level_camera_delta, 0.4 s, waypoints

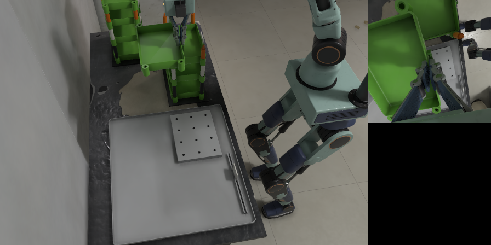R -24 756 941, 1 100 0, 99 -1 16, 2. Base. Camera 1128, -1 80 60, 100 1 0

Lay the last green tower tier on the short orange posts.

R569503633500500500498
